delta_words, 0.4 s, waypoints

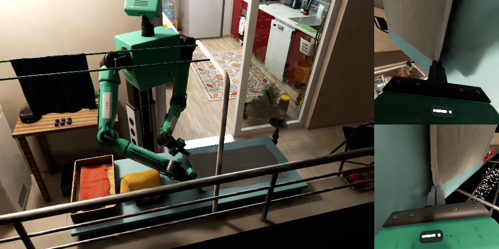R 77 1183 1076, 71 70 4, 65 -69 32, 2. L 9 1184 1354, 68 71 18, -69 71 -17, 2. Base. Camera 2013, 0 58 82, 100 -1 0

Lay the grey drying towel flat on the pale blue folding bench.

R left 4 down 8 near 1 tipleft 1 open 1 L left 4 down 7 near 1 tipleft 1 close 2 B500500500
